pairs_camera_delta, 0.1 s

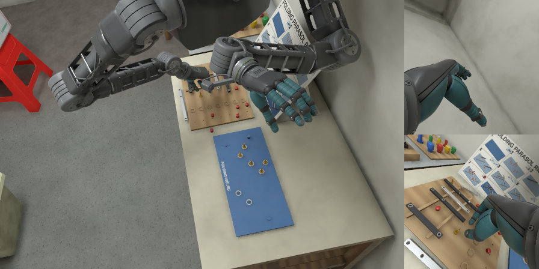R -6 -193 1321, 11 56 82, 91 -39 15, 6, tips 15 31 125, 15 62 126, 6 43 74, -10 40 66. L 172 -23 656, 53 85 2, -22 12 97, 96, tips 15 12 123, 21 -106 124, 4 -106 125, -13 -107 122. Base. Camera 1048, -11 -56 -82

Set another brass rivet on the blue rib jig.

R: position x=-2 y=+2 z=+14 rotation rx=-0.1 ry=-0.3 rz=-0.4 grip=+1 thumb thumb_x=+0 thumb_y=+0 thumb_z=+0 index index_x=+0 index_y=+1 index_z=+0 middle middle_x=+0 middle_y=+0 middle_z=-1 ring ring_x=+0 ring_y=+0 ring_z=-1 | L: position x=+0 y=+0 z=+0 | base forward=+0 left=+0 turn_left=+0.0
